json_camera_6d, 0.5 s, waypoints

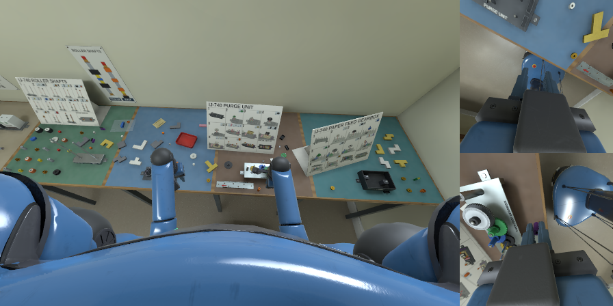R 199 162 860, 0 50 87, -5 87 -50, 12. L -249 128 809, 0 49 87, 97 -22 13, 33. Base. Camera 1726, 0 -50 -87
{"right": {"position": [0.199, 0.162, 0.860], "rotation": [0.999, 0.048, -0.027, -0.054, 0.866, -0.498], "gripper": 0.012}, "left": {"position": [-0.249, 0.128, 0.809], "rotation": [-0.254, -0.841, 0.478, 0.967, -0.220, 0.126], "gripper": 0.033}, "base": [0.000, 0.000, 0.000]}

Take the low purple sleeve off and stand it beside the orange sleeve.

{"right": {"position": [0.201, 0.201, 0.920], "rotation": [0.998, 0.047, -0.029, -0.055, 0.868, -0.494], "gripper": 0.025}, "left": {"position": [-0.249, 0.127, 0.811], "rotation": [-0.254, -0.840, 0.479, 0.967, -0.220, 0.126], "gripper": 0.034}, "base": [0.000, 0.000, 0.000]}
